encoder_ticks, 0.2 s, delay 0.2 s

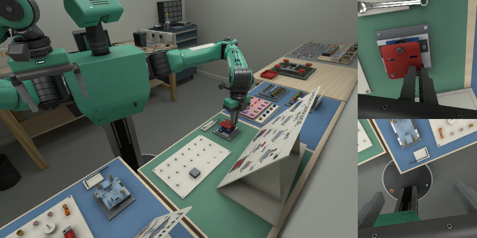R joints 125 46 -79 122 -49 106 -97, 363 -177 341, 0 0 -100, 0 -100 0, 110. L joints 117 82 -117 122 93 -87 -146, 446 426 67, 1 0 -100, 9 100 0, 7. Torso joints 557. Camera 891 -115 556, -71 40 -58, 52 85 -5
3474,2576,1145,3431,1493,3251,950,110,3379,2976,713,3433,3101,1058,386,7,557

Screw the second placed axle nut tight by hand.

3474,2576,1145,3431,1493,3251,950,110,3378,2974,712,3431,3105,1055,384,22,557
